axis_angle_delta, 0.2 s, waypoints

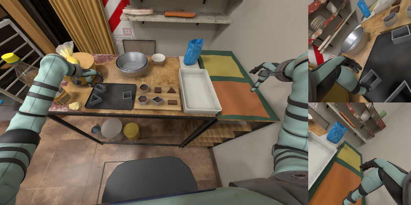R 420 -467 193, 15 -8 -99, 87 -46 17, 81, tips 13 -10 103, 18 89 104, 3 90 105. L 597 263 63, 0 1 -100, -81 59 0, 46, tips 13 -10 105, 18 -69 105, 3 -69 105. Base. Camera 146 -9 497, 55 -7 -83, -11 -99 2

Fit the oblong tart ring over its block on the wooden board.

right position: 0.0 -0.1 0.0; thumb: 0.0 0.0 0.0; index: 0.0 0.0 0.0
left position: -0.1 0.1 -1.4; gripper: 4.6; thumb: 0.0 0.0 0.0; index: 0.0 0.0 0.0; middle: 0.0 0.0 0.0
